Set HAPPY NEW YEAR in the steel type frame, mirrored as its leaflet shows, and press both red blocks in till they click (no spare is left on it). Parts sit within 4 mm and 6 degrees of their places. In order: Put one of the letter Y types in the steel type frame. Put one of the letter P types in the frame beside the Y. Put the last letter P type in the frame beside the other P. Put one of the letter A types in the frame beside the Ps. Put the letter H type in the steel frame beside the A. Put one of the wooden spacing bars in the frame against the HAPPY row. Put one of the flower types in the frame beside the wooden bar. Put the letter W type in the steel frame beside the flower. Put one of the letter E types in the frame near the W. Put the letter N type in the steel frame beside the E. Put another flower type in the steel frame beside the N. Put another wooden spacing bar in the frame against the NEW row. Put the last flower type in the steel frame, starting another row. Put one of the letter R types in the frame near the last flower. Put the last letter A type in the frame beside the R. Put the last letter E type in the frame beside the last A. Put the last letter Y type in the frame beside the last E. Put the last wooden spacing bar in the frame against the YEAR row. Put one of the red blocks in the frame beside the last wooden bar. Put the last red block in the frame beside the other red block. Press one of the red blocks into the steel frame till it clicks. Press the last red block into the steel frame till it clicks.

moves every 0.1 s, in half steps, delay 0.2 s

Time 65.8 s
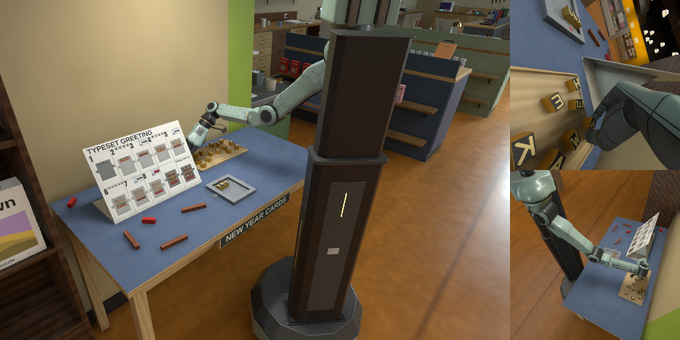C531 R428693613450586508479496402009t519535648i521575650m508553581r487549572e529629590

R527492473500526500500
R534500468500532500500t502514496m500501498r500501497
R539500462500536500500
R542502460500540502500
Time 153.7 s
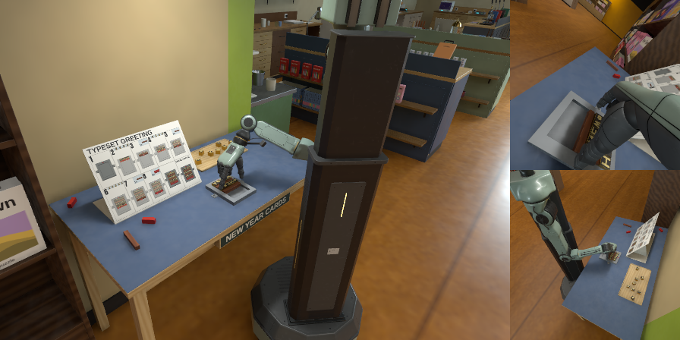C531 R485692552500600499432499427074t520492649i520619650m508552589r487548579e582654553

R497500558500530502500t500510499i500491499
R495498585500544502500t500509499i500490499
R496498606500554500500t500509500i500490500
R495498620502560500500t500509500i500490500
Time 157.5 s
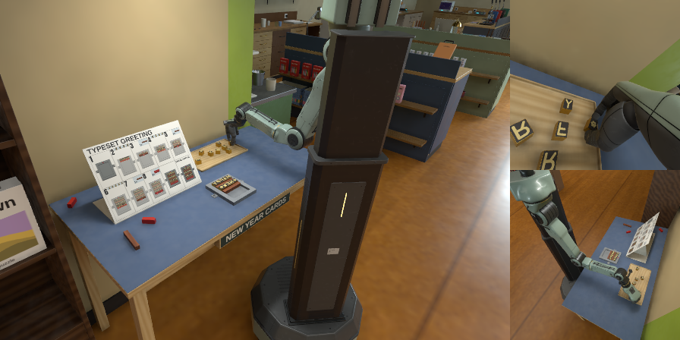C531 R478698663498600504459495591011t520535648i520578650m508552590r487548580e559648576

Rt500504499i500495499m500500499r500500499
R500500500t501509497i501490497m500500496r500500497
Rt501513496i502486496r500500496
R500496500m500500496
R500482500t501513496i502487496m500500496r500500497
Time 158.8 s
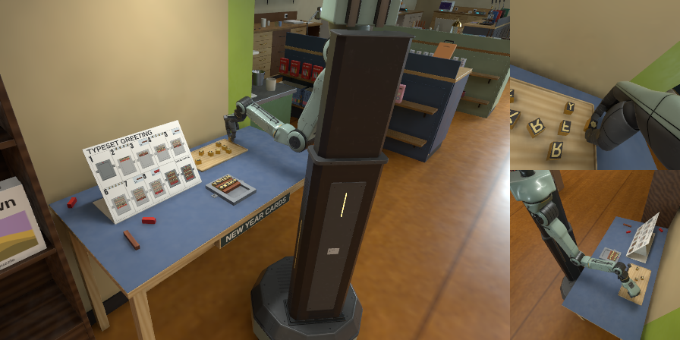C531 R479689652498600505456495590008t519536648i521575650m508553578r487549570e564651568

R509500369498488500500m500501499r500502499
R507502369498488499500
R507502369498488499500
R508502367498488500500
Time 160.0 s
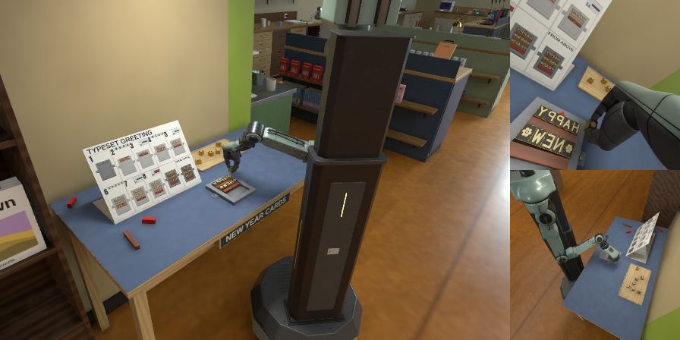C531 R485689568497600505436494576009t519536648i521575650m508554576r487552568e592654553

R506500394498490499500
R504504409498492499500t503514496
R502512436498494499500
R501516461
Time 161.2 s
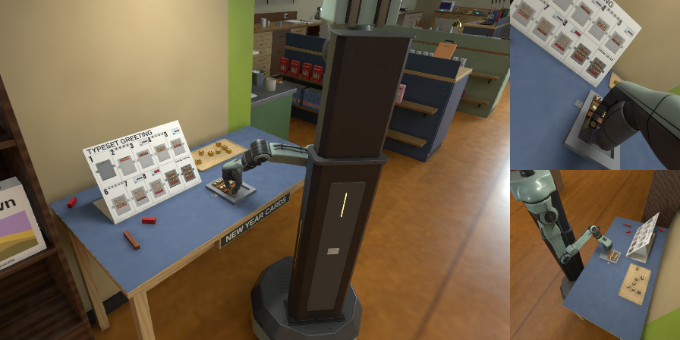C531 R487694537497600503428495569009t520536648i521575650m508554576r487552568e589654555

R500506498500498500500
R497502497t501513496
R497500497
hold
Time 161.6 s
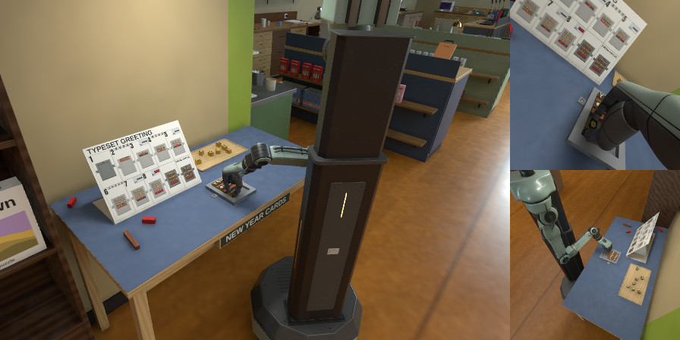C531 R487697537497600503426496568009t520536648i521575650m508554576r487552568e590654555

hold
R500500500t501510498i501491498
R500502500t500503499i500497499
Rt500499500i500501500
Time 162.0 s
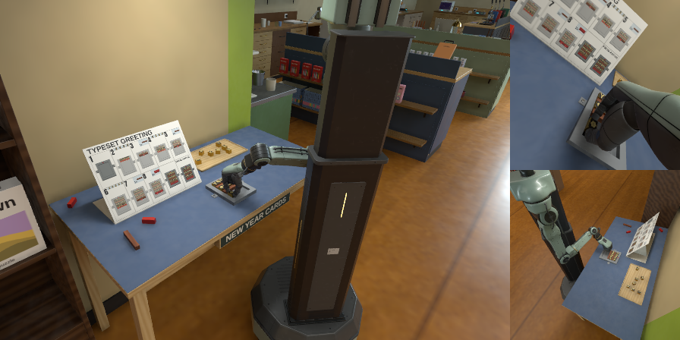C531 R486697537497600503426496568009t520536648i521575650m508554576r487552568e590654555

hold
Rt500498500
R500498500i500500499
R500484500t500495500i500502499
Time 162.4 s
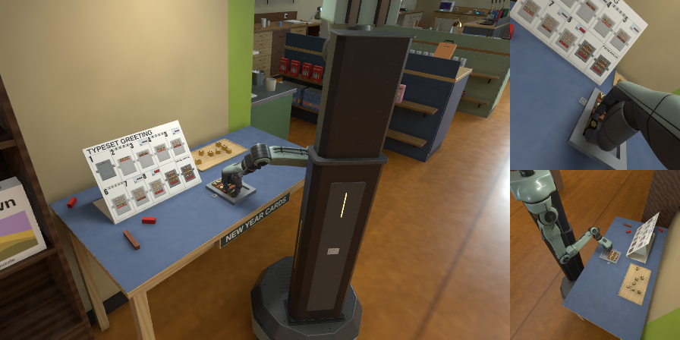C531 R486697537497600503426496568011t520536648i521578650m508554576r487552568e590654555

R500470502t500495500
R499468513500502500500t500497500i499502500m500499503r500499502
R492474528500506500500i499502501m500498508r500498506
R486486557500514500500t500500501m500498509r500499506
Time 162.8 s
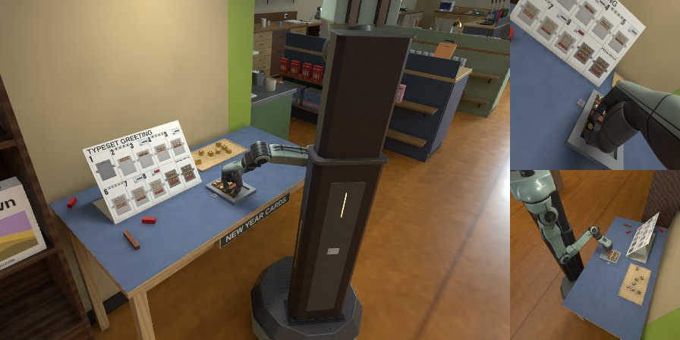C531 R486693537497600503426496568016t520531648i521580649m508554576r487552568e589654555

R479496585500520500500m500499507r500499507
R473500607502524500500m500501504r500499506
R471500622502528500500m500500503r500498505
R469500630502528500500m500500503
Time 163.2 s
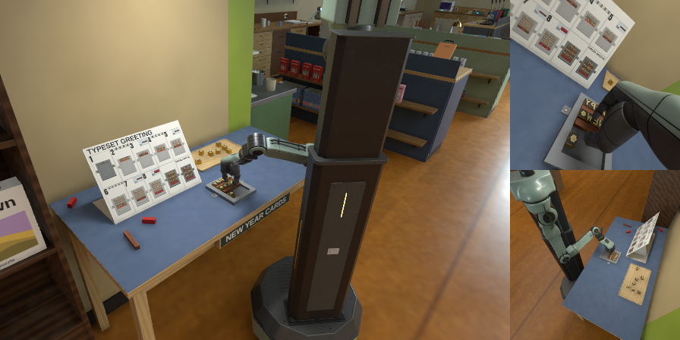C531 R483690552497600502435497576017t519531649i520582650m508552585r487550576e587654553

R467500631502528501500m499500503
R469500630504530501500
R469500630504530501500
R468498628502530501500
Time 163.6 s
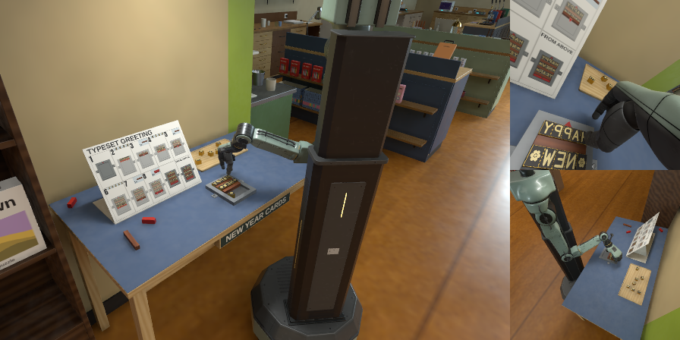C531 R476691580499600502453497588017t520531649i520582650m508552589r487548579e577654553

R468498628502530501500
R469500630504528499500
R468500628504528499500
R471498615504526501500
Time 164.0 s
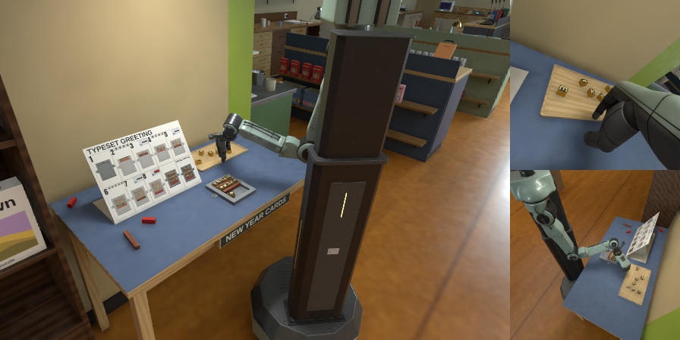C531 R469691609499600503473497596017t520531649i520582650m508552589r487548579e561651559

R475500598504522501500
R485510569502516501500
R491516543502510501500
R494512518
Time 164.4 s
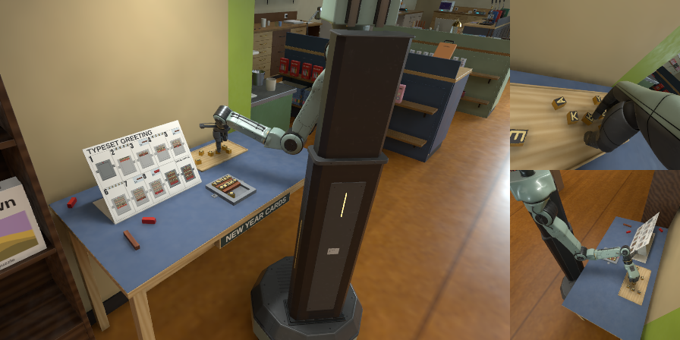C531 R463691633500600503491497600017t520531649i520582650m508552589r487548579e548646568

hold
R500500498
hold
R500502500t500503500i500497500
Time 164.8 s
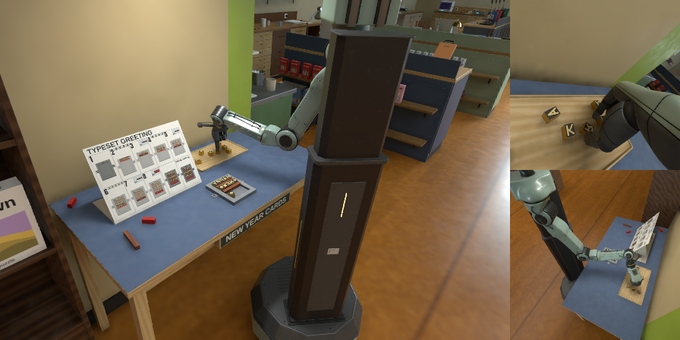C531 R462693637500600504494496600017t520531649i520582650m508552589r487548579e547646569

R502514501t500503499
R502526501t500508498i501492498m500500498r500500499
R502526500t500501500i500497500m500500501r500500501
R500518500i500500501m500500501
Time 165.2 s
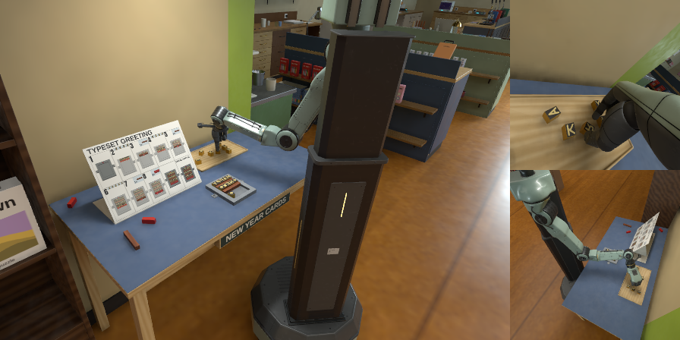C531 R463695637500600504494496600013t520534648i520580650m508552589r487548579e547646569

Ri500502501r500500501
hold
R502500500
hold
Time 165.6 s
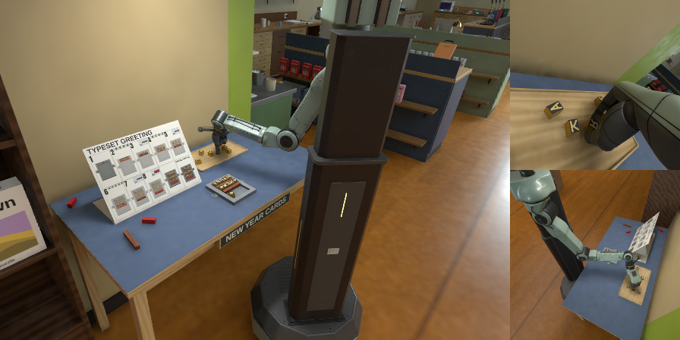C531 R463699637500600504494496600012t519534649i521578651m508552589r487548580e547646569

Rt500502500i500497500
Rt500506500i500494500
R500500498i500494500
Rt500505500i501494500
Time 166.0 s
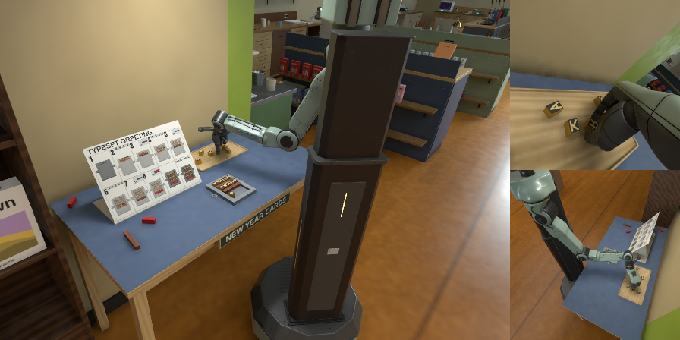C531 R463699637500600504494496600010t520535649i521577651m508552590r487548580e548646569

Rt500503499i501495498
R500500500t501508498i502490497m500500497r500501497
Rt501513496i502486495m500500496r500500496
Rt502514495
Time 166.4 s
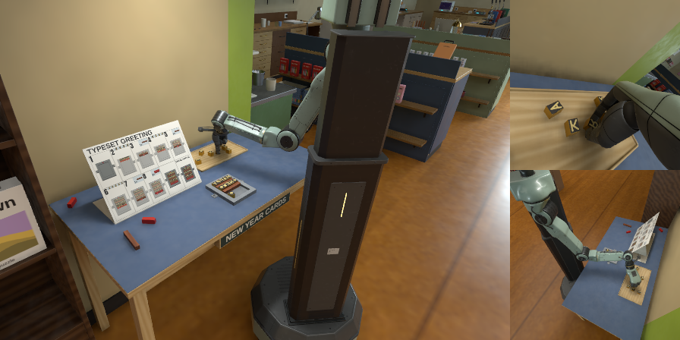C531 R463699636500600504494496600006t519538649i521573651m508552590r487548580e548646569

R500496500t502515495i502486495m500500496r500500497
R500482500m500500496r500500497
R500468500r500500497
R501458496500498500500m500500496r500500497
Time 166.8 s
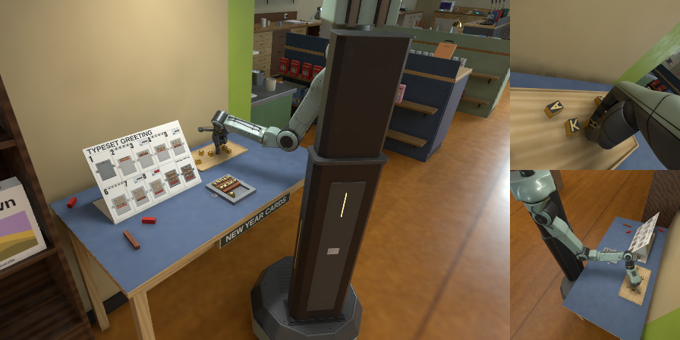C531 R463698636500600504494496600004t519539648i521572650m508552584r487549575e548646569

R504456489500492500500i502486496r500501497
R510472473500480500500m500500496r500501497
R518490453500466500500
R525498433500450500500m500501497r500501497
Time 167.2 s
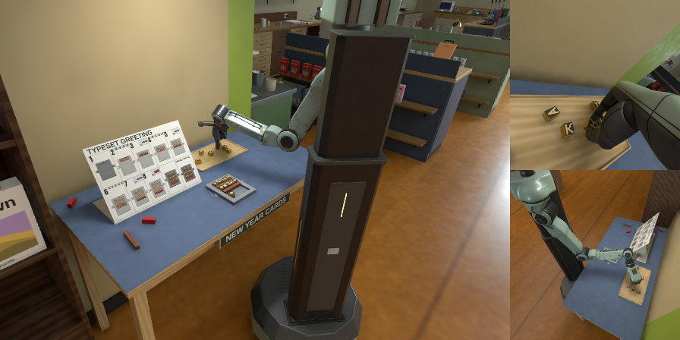C531 R463689635499600505489495599004t519539648i521572650m508553580r487549571e550647567

R530500417500440500500
R534500408500434500500
R536500406498430500500m500501499r500502499
R534502406498430500500
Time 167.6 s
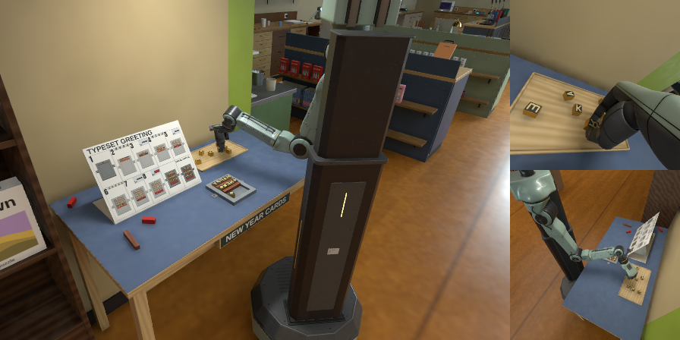C531 R469689619498600505451495587005t519539648i521572650m508554577r487550568e569653558

R533502404498430500500
R533500404498430500500
R534500406498430500500
R534502406498430499500
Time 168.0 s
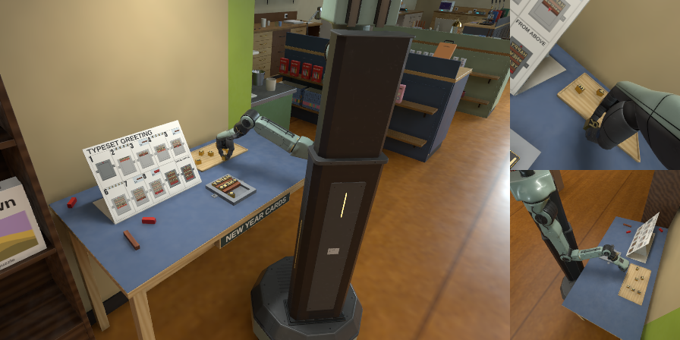C531 R476689597496600503413495550005t519539648i521572650m508555576r487552567e586654551

R533502404496428499500
R533502404496428499500
R532500406496430499500
R531500404498430499500
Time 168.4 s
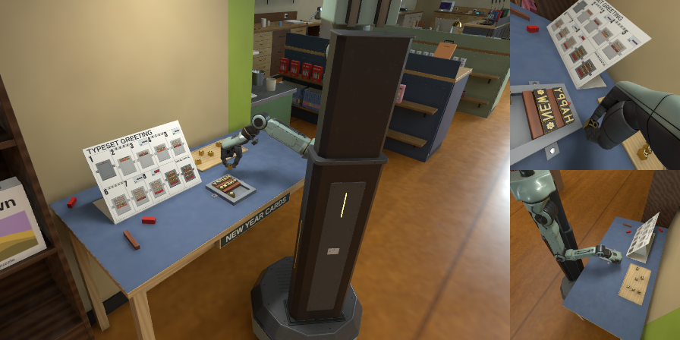C531 R484689576495600501400496498005t519539648i521572650m508555576r487552567e594654548

R532500406498430499500
R530502415496438499500
R525502429496448499500
R517510451498462499500
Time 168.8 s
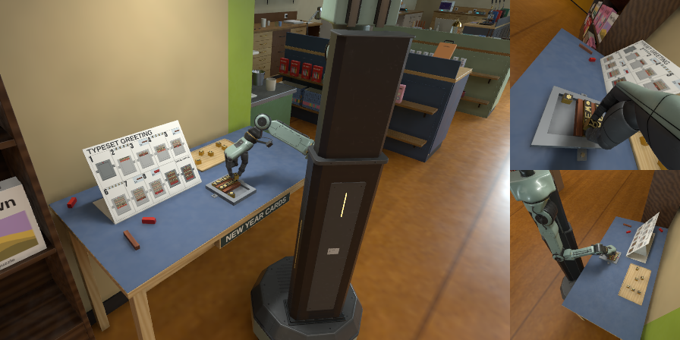C531 R491689556496600500415496448005t519539648i521572650m508555576r487552567e595653548

R510516471498476499500
R503512487
R501504496498498499500
R500500500
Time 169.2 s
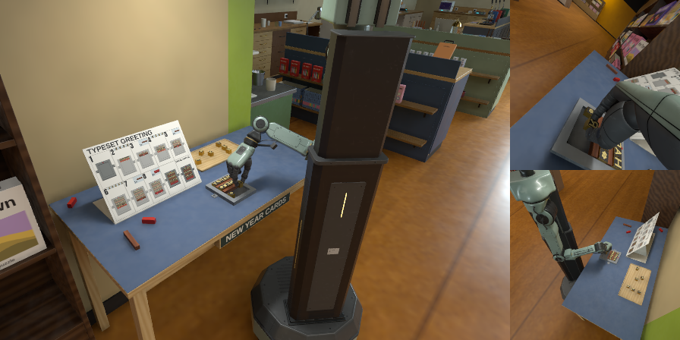C531 R494691546496600498430496429005t519539648i521572650m508555576r487552567e595654549

hold
hold
hold
R500506500
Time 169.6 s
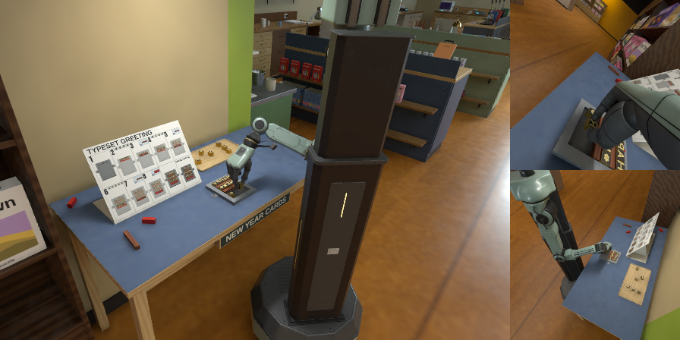C531 R494692546497600497430496429005t519539648i521572650m508555576r487552567e594654549

R500512500
R502520500
R500526500500502500500
R500524500
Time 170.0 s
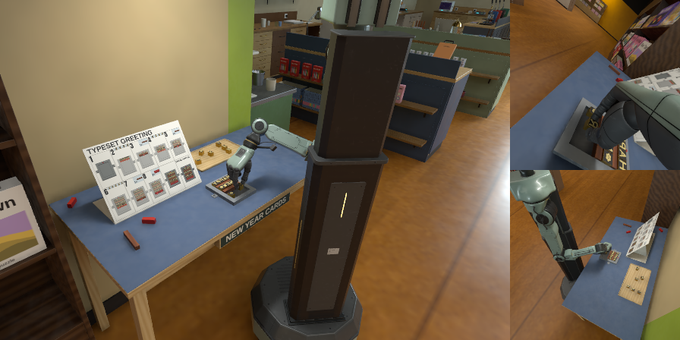C531 R494694546497600497430496429005t519539648i521572650m508555576r487552567e595654549

R502516500
hold
Rt503514496i502485495
hold
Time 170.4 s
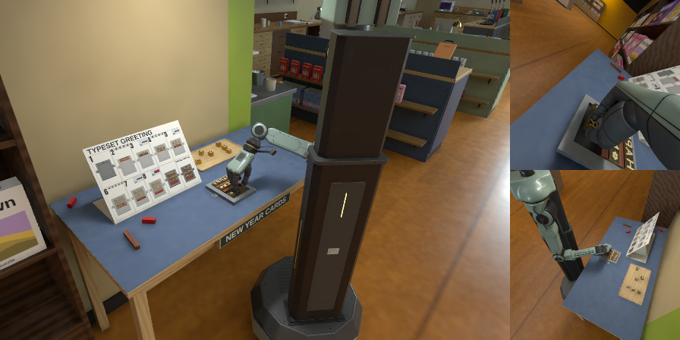C531 R494698546497600497430496429005t519539648i521572650m508555576r487552567e596653549

hold
R500502500t501507498i501493498
Rt499500500i500500501
Ri500501500
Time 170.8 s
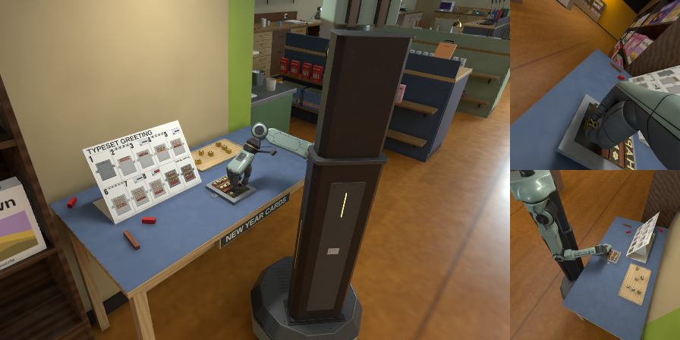C531 R494698546497600497430496429006t520539648i521572650m508555576r487552567e596653549

Rt500499500
Ri500500499
R500498500t500499500i500501500
R500484500t500495500i499505500m500500501r500500501
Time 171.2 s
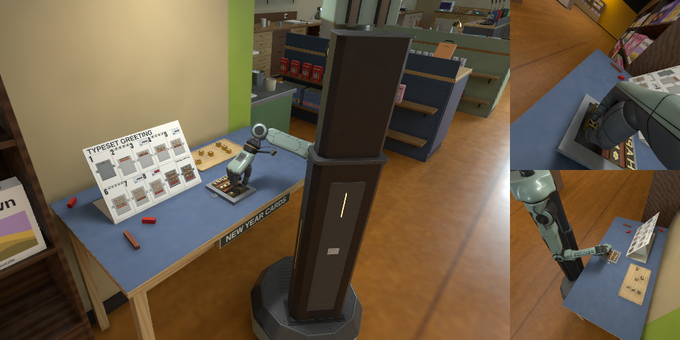C531 R494698546497600497430496429009t520537649i521574651m508554576r487552567e596653549

R499468502t500493500i499508500m500501504r500498505
R496464509t500495500i499506499m500498508r500499506
R488468519502498501500t500499500i500502499m500498509r500499506
R473480541505494503500r500499506
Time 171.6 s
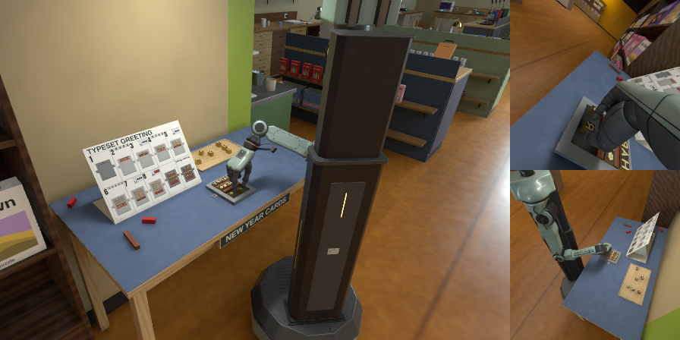C531 R494693547497600497430496429018t519531649i520581650m508554580r487551572e595654549

R459494563505490505500r500498505
R446500586508486508500m500500503r500498504
R436500603511484512500
R433500610511482512500m500500503
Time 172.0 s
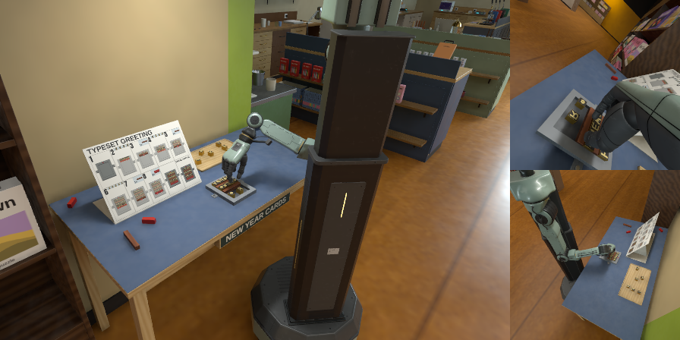C531 R485691560492600501435496424016t519531649i521581650m508552587r487549578e583654553

R433500610511482512500r500500501
R431500610509482514500
R433500610509484514500
R433500610509484514500
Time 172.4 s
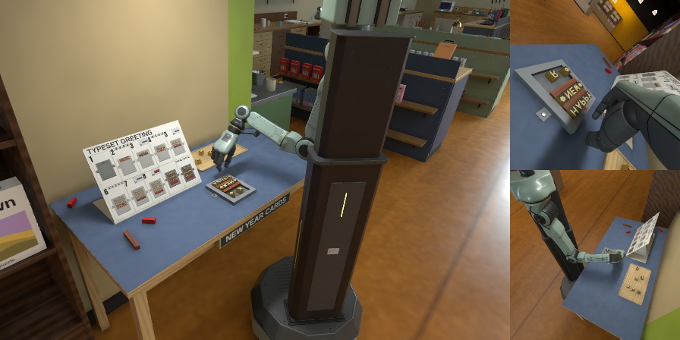C531 R470691585481598506447495415016t519531649i521581650m508552589r487548580e563651565

R435500609509484514500
R439498600509484512500
R444498593509486512500
R450500584507488513500
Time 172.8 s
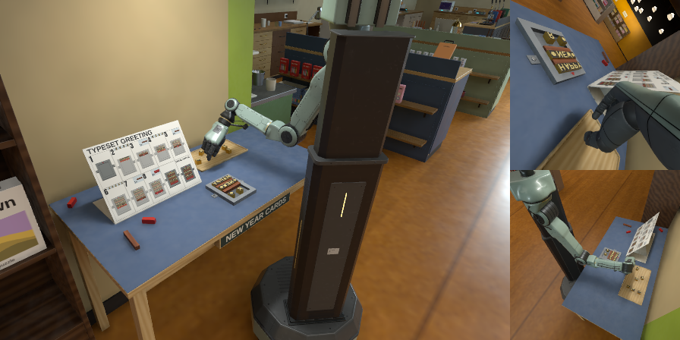C531 R455691609471595508459495409016t519531649i521581650m508552589r487548580e547643581

R456500574505490511500
R460502567504490509500
R470512548504492507500
R482518529
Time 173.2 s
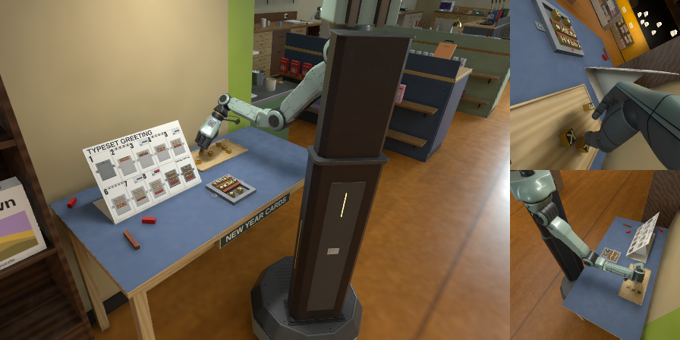C531 R444691626462592508468495405016t519531649i521581650m508552589r487548580e535630596

R494512512502500501500
hold
hold
R500500500
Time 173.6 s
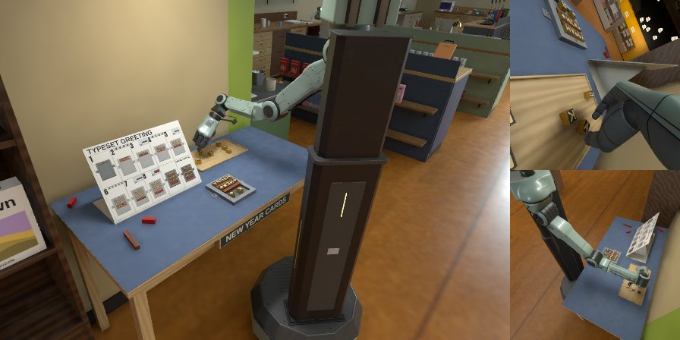C531 R442693630460591508470495405016t519531649i521581650m508552589r487548580e532626600

hold
R498504500
R498514500
R498524500
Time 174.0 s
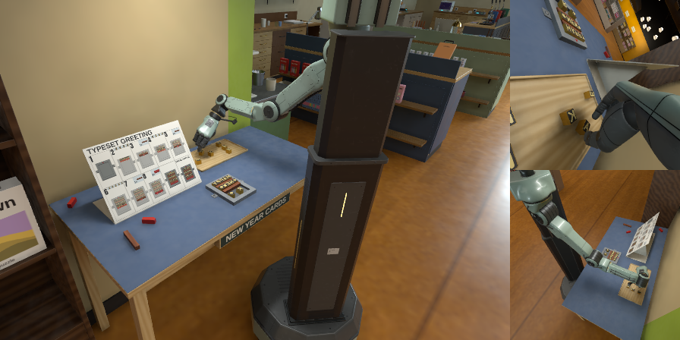C531 R442694630460591508470496405016t519531649i521581650m508552589r487548580e532626600

R499524502
R500516502502500500500
R502508500
hold
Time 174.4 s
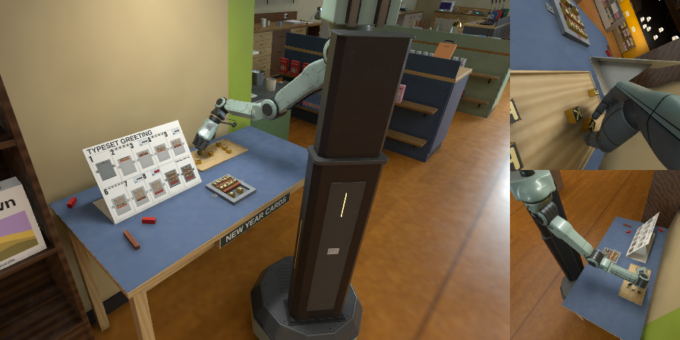C531 R441699631460591509470496405016t519531649i521581650m508552589r487548580e531624601

R500500500
hold
hold
Rt500502500
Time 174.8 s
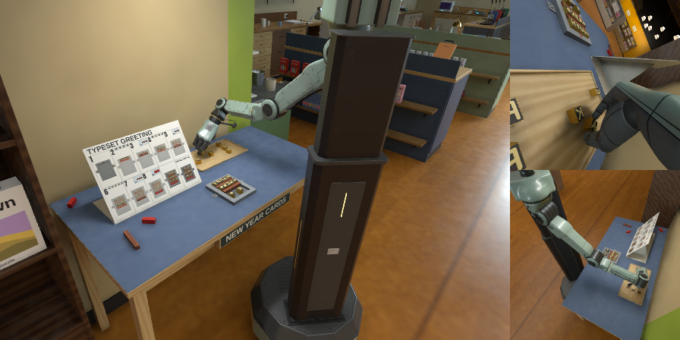C531 R441699631461591509470496405016t519531649i521581650m508552589r487548580e530624601

Rt500505500i500497500
R502500501
R500500502t500505500i500497500
Rt500504500i500497500
Rt500500499i499500500
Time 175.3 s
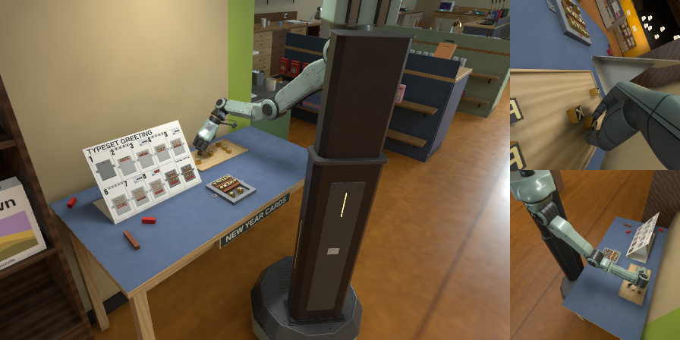C531 R442699631461591509470496405011t520535649i521579650m508552589r487548580e530624601

Rt500505499i500495499m500500499r500500499
R500498500t501510497i502490497m500500496r500500496
R500484500t501513496i502487496
R501468498m500500496r500500496
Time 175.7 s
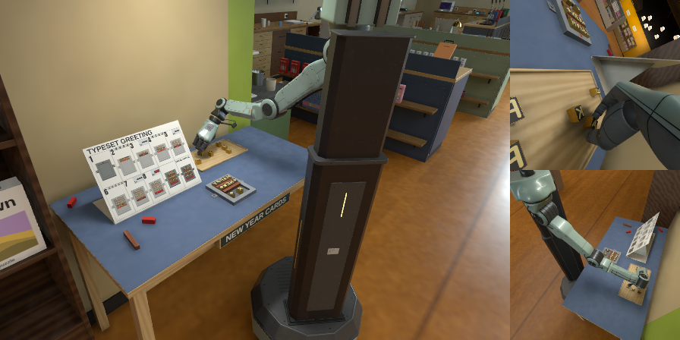C531 R441699631461591509470496405009t520537648i520578650m508552589r487548579e530624601

R503458495500502500500t501513497m500500496r500500497
R506456490500506500500t501513497i502488497m500500496r500500497
R515472478500516500500m500500496r500500497
R523492466500524500500m500500496r500501497
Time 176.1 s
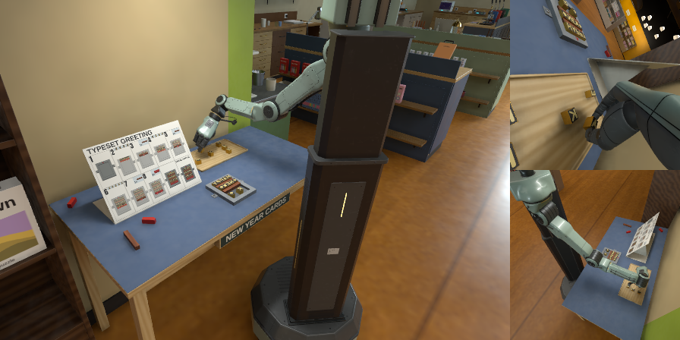C531 R442692630461591510468497405008t520538648i521577649m508553583r487548574e534628598

R527500459498526500500
R528500454500530502500m500500497r500501497
R532502452500534502500
R533502449500534500500m500501498r500501498
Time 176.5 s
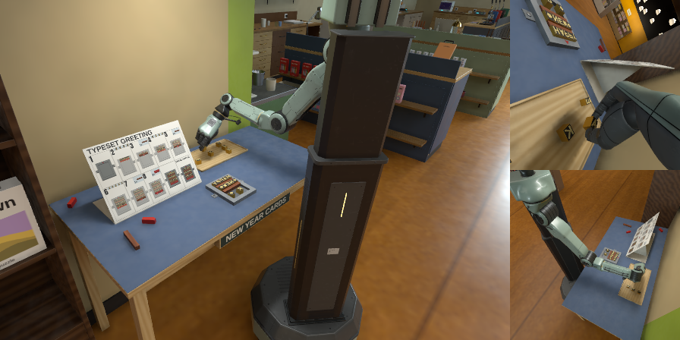C531 R447689623463591517452496412008t520538648i521577650m508553579r487549571e546641585

R534500445500536500500
R539500436500542500500m500501499r500502499
R543500430500548502500
R545500430500548502500
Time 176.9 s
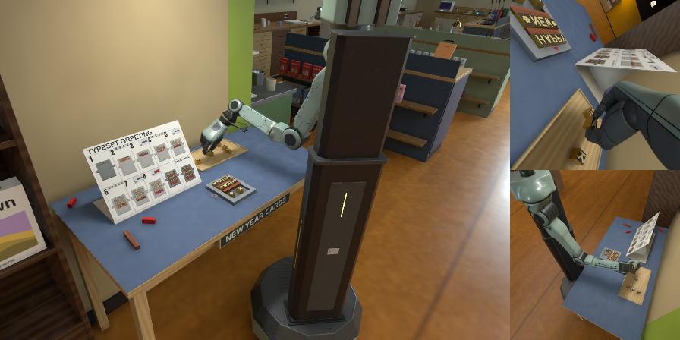C531 R455690612470591527429497430008t520538648i521577650m508554576r487550568e561650568

R544500434500546500500
R539500440500544500500
R537500440500542502500
R536500442500538502500
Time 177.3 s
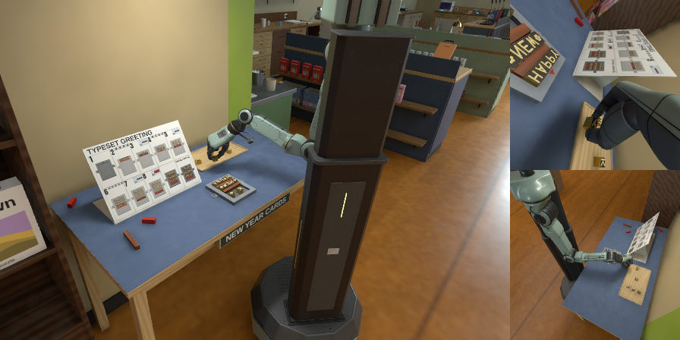C531 R465690597481591536409497460008t520538648i521577650m508554576r487552568e579654554

R536500444500538500500
R534500445500538500500
R534502445500538500500
R535502447500540500500
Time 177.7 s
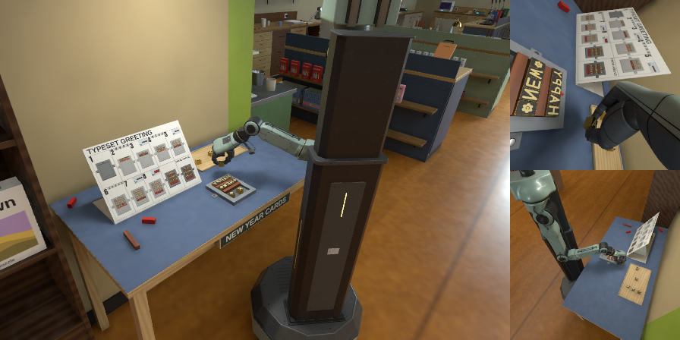C531 R474690584492591541401496489008t520538648i521577650m508554576r487552568e591654551

R535500447500540500500
R536500444498540499500
R538500442498544499500
R539500440500546500500
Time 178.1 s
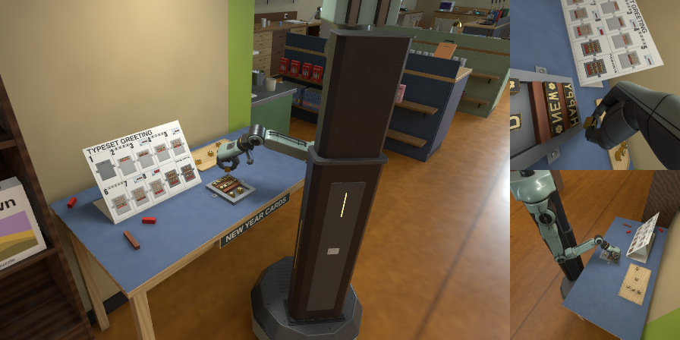C531 R482690572504591541402495519008t520538648i521577650m508554576r487552568e595654553

R540500435500546498500
R544500434499550496500
R541504439499546496500
R528512454499534496500
